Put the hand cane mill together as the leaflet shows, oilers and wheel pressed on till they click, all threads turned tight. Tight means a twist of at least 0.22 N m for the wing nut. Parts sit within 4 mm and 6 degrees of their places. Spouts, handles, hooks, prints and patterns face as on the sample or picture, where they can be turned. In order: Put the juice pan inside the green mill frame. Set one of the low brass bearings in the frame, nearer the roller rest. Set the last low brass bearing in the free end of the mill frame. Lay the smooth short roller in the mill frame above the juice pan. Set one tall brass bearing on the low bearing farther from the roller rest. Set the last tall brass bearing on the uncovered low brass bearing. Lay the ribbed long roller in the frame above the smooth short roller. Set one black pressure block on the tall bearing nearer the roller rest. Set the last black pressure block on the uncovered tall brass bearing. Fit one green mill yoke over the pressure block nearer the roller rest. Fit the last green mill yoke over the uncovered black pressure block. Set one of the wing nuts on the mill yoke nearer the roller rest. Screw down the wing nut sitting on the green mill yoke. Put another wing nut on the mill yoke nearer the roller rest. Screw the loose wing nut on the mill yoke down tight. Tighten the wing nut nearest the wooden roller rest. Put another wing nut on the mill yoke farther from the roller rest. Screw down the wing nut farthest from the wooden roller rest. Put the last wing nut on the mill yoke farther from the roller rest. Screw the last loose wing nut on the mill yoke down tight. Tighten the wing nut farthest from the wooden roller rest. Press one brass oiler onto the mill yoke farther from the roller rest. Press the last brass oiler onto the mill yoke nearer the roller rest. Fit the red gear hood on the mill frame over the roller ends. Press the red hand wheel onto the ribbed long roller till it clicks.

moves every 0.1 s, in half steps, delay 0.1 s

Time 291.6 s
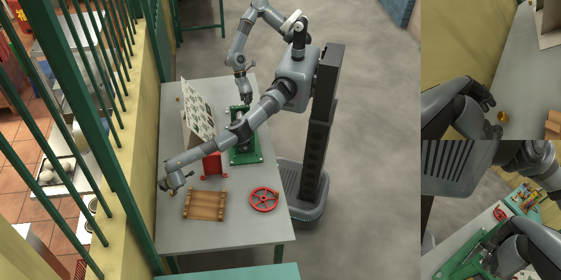C548 R521836618500600500523500403008t516534623i524558625m506558624r486543556e545754715 L417879511500600500571500429034t517479623i526428625m506428625r487460566e506794522

R501510502
R501512502
R500512500
R500510500
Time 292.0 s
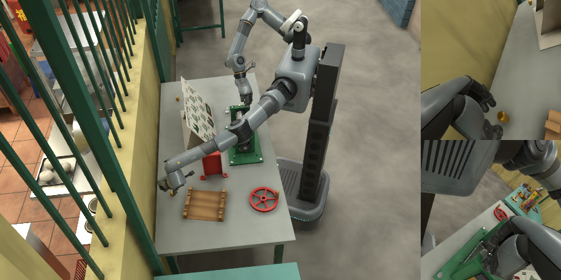C548 R521838619501600499523499403008t517534623i524558625m506558624r486543556e544756715 L417879511500600500571500429034t517479623i526428625m506428625r487460566e506794522

R500508500
hold
hold
Rt503516495i499489496m500493497
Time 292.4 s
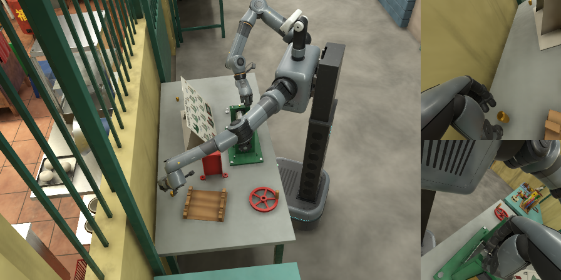C548 R521840618501600499523499403009t516533624i524558625m506558624r486543556e544756715 L417879511500600500571500429034t517479623i526428625m506428625r487460566e506794522

Rt501507498i500495498m500497499
Rt500499500i500501500m500501500
hold
Rt500499500i500502500m500502500
Rt500498500i500502500m500502500
Rt500496500i500505500m500505500
Rt500496500i501507499m500506500r500499505
Rt500498500i500504499m500503500r500497506
Rt501500500r500498507
